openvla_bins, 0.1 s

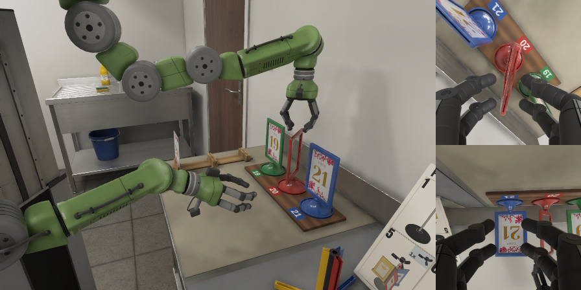R 75 137 742, 87 25 42, -31 -37 88, 33, tips 18 -24 146, 18 25 147, -18 24 147, -18 -24 146. L 261 -63 883, 2 92 39, -92 -14 36, 31, tips 18 23 147, 18 -23 147, -18 -23 146, -18 23 146. Base. Camera 541, -2 -92 -40

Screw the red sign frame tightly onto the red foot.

128 128 128 128 128 128 65 128 128 128 128 128 128 128 128 128 128 128 128 128 128 128 127 88 111 63 128 128 128 128 128 128 128 128 128 128 128 128 128 128 128
